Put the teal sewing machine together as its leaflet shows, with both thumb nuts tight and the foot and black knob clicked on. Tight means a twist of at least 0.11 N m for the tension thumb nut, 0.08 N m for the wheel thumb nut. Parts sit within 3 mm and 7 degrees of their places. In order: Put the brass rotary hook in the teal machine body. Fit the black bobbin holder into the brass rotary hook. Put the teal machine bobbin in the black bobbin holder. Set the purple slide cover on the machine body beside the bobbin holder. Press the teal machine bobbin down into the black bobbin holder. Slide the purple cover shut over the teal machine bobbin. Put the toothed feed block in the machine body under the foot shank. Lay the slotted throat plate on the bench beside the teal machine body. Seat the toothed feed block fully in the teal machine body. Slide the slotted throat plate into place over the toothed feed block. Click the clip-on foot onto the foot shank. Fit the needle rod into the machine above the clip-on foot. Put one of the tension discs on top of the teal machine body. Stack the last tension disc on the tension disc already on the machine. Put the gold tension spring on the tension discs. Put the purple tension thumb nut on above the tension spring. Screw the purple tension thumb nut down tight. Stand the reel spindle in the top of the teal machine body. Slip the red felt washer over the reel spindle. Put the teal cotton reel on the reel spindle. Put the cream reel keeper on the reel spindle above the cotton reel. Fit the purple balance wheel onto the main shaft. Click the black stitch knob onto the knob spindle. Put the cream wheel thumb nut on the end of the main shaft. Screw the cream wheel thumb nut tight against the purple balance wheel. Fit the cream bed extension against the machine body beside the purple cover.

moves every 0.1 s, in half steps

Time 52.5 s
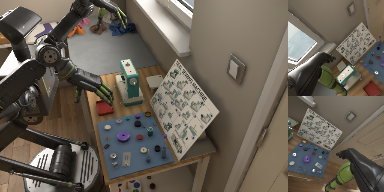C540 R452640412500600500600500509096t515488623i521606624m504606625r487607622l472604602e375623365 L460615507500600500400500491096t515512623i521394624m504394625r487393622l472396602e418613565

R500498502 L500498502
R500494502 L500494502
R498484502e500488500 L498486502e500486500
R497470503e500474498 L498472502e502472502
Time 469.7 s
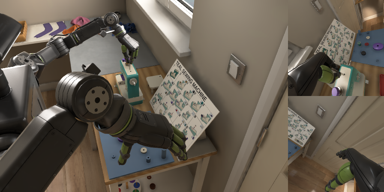C540 R501604327499600500596501530096t515488623i521606624m504606625r487607622l472604602e435587265 L479665515500600498411500546000t516463624i517447626m507455563r490457556l478458551e392644513

L498502502489498496500
L498502500493500496500
L498502500496500499500
hold
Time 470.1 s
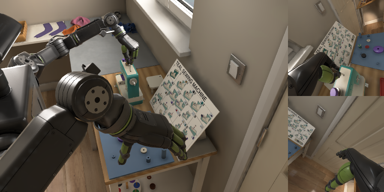C540 R501604328499600500596501530096t515488623i521606624m504606625r487607622l472604602e435587265 L479666515501600493411505545000t516463624i517447626m507455563r490457556l478458551e391644512

L498500498
L498502498
hold
L498500500
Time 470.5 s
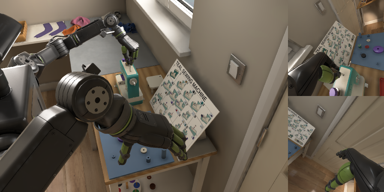C540 R501605327499600500596501530096t515488623i521606624m504606625r487607622l472604602e435587265 L479667515501600492411505545000t516463624i517447626m507455563r490457556l478458551e391645512

L498502500
L498504500
L498498500
hold
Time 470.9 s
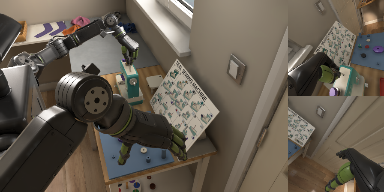C540 R501604327499600500596501530096t515488623i521606624m504606625r487607622l472604602e435587265 L479667515501600493411505545000t516463624i517447626m507455563r490457556l478458551e391645512

hold
hold
L498498498t501490497
hold
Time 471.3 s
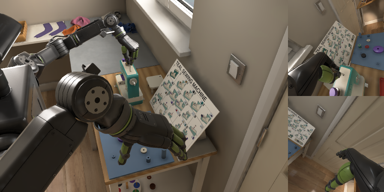C540 R501604327499600500596501530096t515488623i521606624m504606625r487607622l472604602e435587265 L479667515501600492411505545000t516463624i517447626m507455563r490457556l478458551e391645512

hold
L498496500
L498492500
hold
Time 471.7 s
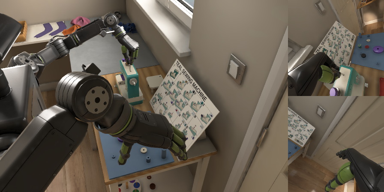C540 R501605328499600500596501530096t515488623i521606624m504606625r487607622l472604602e435587265 L479666515501600493411504545000t516463624i517447626m507455563r490457556l478458551e391645512

hold
hold
L496498499501500496500
L494498499504500491500
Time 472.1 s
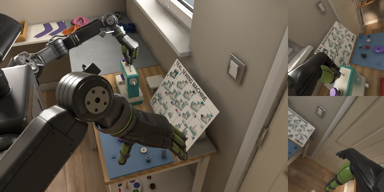C540 R501605328499600500596501530096t515488623i521606624m504606625r487607622l472604602e435587265 L479666515502600493411505545000t516463624i517447626m507455563r490457556l478458551e390645512

L495496497504500489500
L497498497502500492500
hold
L498502500
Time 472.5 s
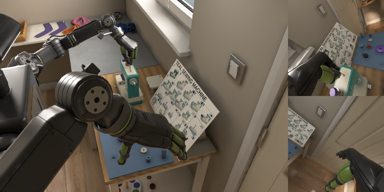C540 R500604328499600500596501530096t515488623i521606624m504606625r487607622l472604602e435587265 L479666515508600494411509545000t516463624i517447626m507455563r490457556l478458551e387645513

hold
L498500500
L498500500
L498502498
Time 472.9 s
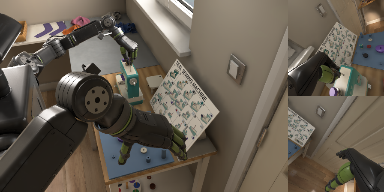C540 R501604328499600500596501530096t515488623i521606624m504606625r487607622l472604602e435587265 L479667515508600494411509545000t516463624i517447626m507455563r490457556l478458551e387645513

L498504498
L498504500
L498502500
hold
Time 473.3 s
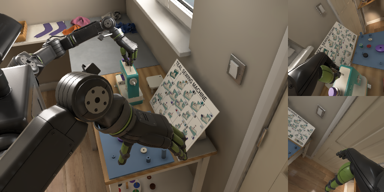C540 R501604328499600500596501530096t515488623i521606624m504606625r487607622l472604602e435587265 L479668515508600494411509545000t516463624i517447626m507455563r490457556l478458551e386645513

hold
L498506498
L498514498
L498516500
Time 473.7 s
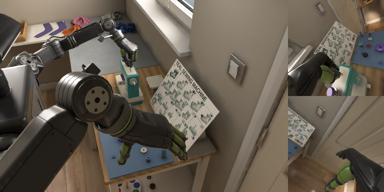C540 R501604327499600500596501530096t515488623i521606624m504606625r487607622l472604602e435587265 L479671515508600494411509545000t516463624i517447626m507455563r490457556l478458551e386646513

L498516500
hold
hold
hold
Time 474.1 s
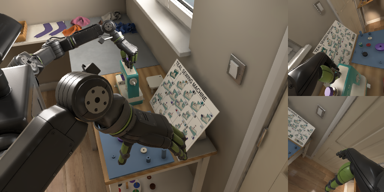C540 R501604328499600500596501530096t515488623i521606624m504606625r487607622l472604602e435587265 L479673515508600494411509545000t516463624i517447626m507455563r490457556l478458551e386646512

Lt501494498i501505498
Lt500499500i500501500
Lt500502500i500498500
Lt500505500i499496500
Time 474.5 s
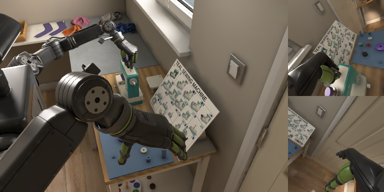C540 R501604328499600500596501530096t515488623i521606624m504606625r487607622l472604602e435587265 L479673515508600494411509545000t515465625i517446626m507455563r490457556l478458551e386646512

Lt500507500i499488500m500501503r500501502l500501501
Lt500507500i498485500m500500506r500503503l501502505
Lt500502500i499489500m500500506r500502506l500501504
Lt500498500i500499499m500502505r500501504l501502504
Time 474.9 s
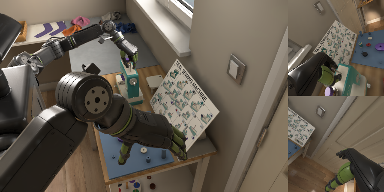C540 R501604328499600500596501530096t515488623i521606624m504606625r487607622l472604602e435587265 L479672515508600494411509545011t515471624i515433626m507456569r490460560l478460555e386646512

L498488500i500504499m500502504r500500503l500501504
L498470500m499501504r500500502l501501504
L498450498r500500502
L498436498r500500502
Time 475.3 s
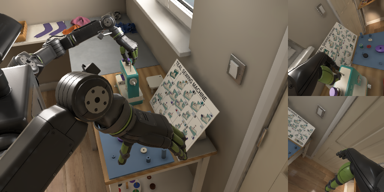C540 R501604328499600500596501530096t515488623i521606624m504606625r487607622l472604602e435587265 L479665515508600494411509545006t515468624i515437625m506457573r490460563l479461559e387645513

L498446498m500499501r500500502l500500501
L498474498m500499501r500500502
Lr500500502
L498498500
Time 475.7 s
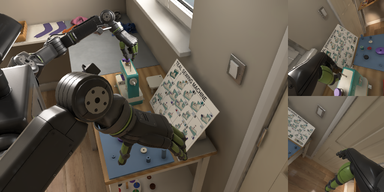C540 R501605327499600500596501530096t515488623i521606624m504606625r487607622l472604602e435587265 L479660515508600495411509545006t516468624i515438625m506456574r490460565l479461559e389643513

hold
Lt500501500i500498500
Lt499510502i499488502
Lt499526502i499474502
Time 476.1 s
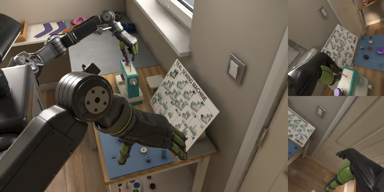C540 R501604328499600500596501530096t515488623i521606624m504606625r487607622l472604602e435587265 L479660515508600494411509545014t515473626i515431627m506456574r490460566l479461559e389643513

Lt500534500i499467500
Lt500534497i500469497
Lt501523496i501480496
Lt500512497
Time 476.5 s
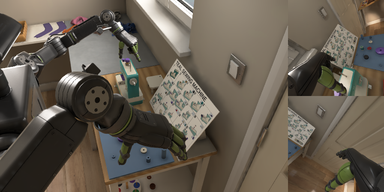C540 R501604328499600500596501530096t515488623i521606624m504606625r487607622l472604602e435587265 L479660515508600494411509545068t515510624i515396624m506456574r490460566l479461559e389643513

hold
hold
L496488491498494500500t500496501i500502501
L494480478498486500500t500484501i500512502
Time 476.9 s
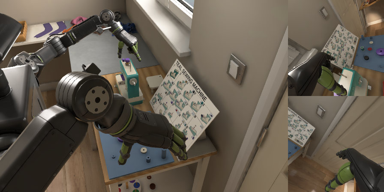C540 R501605328499600500596501530096t515488623i521606624m504606625r487607622l472604602e435587265 L478659514508599494410510542069t515510623i515395624m506456574r490460566l479461559e388643513

L496492462496476501500t500483498
L499512449493470503500t500486496i500513499
L505528438491466502500t500489489i499511492
L508538432492464500500t501489485i500512486
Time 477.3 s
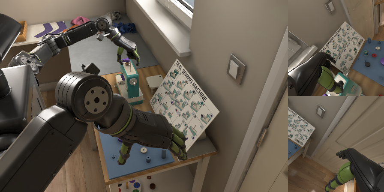C540 R500604327499600500596501530096t515488623i521606624m504606625r487607622l472604602e435587265 L479663502508599491403510520040t515490617i515414621m506456574r490460566l479461559e382642513

L509546428492464500500t501489487i501511484
L510550426492466500500t501494492i502509489
L512554425492466500500t500497497i501503495
L513558423491464502500t500498499i499498500
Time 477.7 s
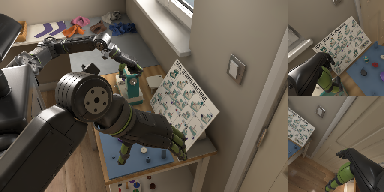C540 R500604327499600500596501530096t515488623i521606624m504606625r487607622l472604602e435587265 L481673488510599488401510497027t516482607i517424608m506456574r490460566l479461559e380645513

L513560423491464502500t500499500i500501500
L513564421492464500500
L513562423492464500500
L513562423492464500500
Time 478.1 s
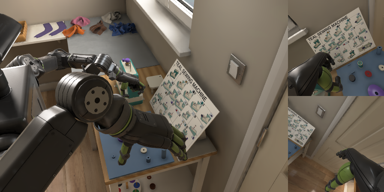C540 R501605327499600500596501530096t515488623i521606624m504606625r487607622l472604602e435587265 L484688469513598484406507467025t516481607i516425608m506456574r490460566l479461559e389658508

L512564425493464503500
L512566427493464503500
L513568429494464501500
L512570433494464501500e541566435
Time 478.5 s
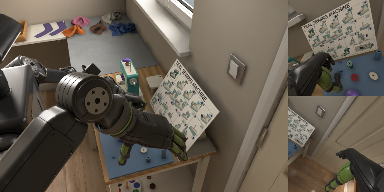C540 R501605327499600500596501530096t515488623i521606624m504606625r487607622l472604602e435587265 L488703452517597482418503442025t516481607i516425608m506456574r490460566l479461559e400676495

L509574441493466503500
L507572450494468501500
L503562468496478501500
L501548484498488500500
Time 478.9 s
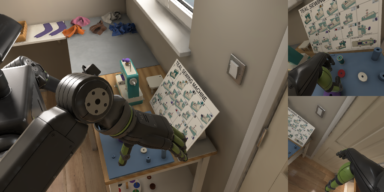C540 R501605327499600500596501530096t515488623i521606624m504606625r487607622l472604602e435587265 L489718443519596482431499427025t516481607i516425608m506456574r490460566l479461559e404687482

L499524496498494500500
L498506500
hold
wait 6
L499500504
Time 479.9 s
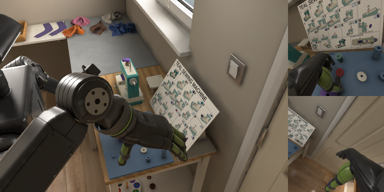C540 R501605327499600500596501530096t515488623i521606624m504606625r487607622l472604602e435587265 L489720443519596481433499426025t516481607i516425608m506456574r490460566l479461559e404688481

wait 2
L498498502
hold
L500502502
L505516497
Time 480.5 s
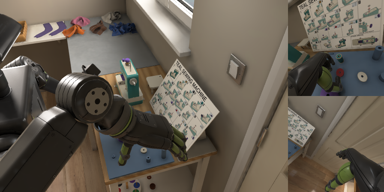C540 R501605327499600500596501530096t515488623i521606624m504606625r487607622l472604602e435587265 L490720443519596481433499426025t516481607i516425608m506456574r490460566l479461559e404688481

L508532493500502498500
L505536495
L502530500
L500514502
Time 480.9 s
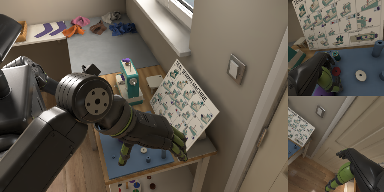C540 R501605327499600500596501530096t515488623i521606624m504606625r487607622l472604602e435587265 L491727442520596481432500427025t516481607i516425608m506456574r490460566l479461559e403690479

L498502502
hold
Lt500496500i500505500
hold
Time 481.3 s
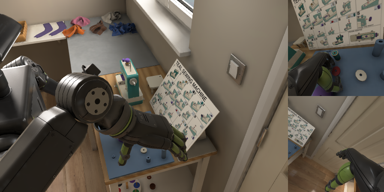C540 R501605327499600500596501530096t515488623i521606624m504606625r487607622l472604602e435587265 L491728442520596481432500427022t516479607i517427608m506456574r490460566l479461559e402690479

Li501505500
Li501505500
Li501505500
Lt501497500i500505500
